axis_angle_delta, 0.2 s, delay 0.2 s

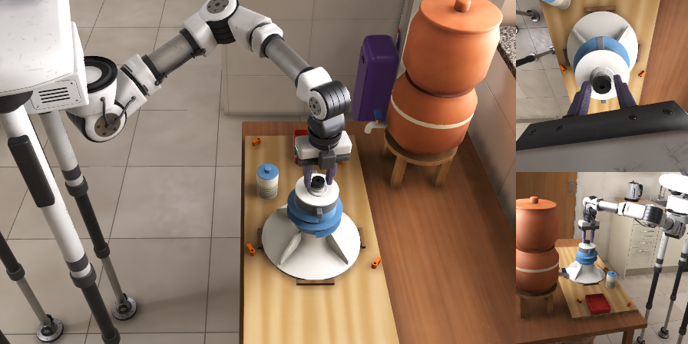R 688 -244 239, 0 0 -100, 99 -10 0, 40. Camera 326 -967 1078, 20 67 -72, 96 -29 1

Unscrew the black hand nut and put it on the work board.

position: 0.0 -0.1 0.0; rotation: 0.00 0.00 -1.00 53.4
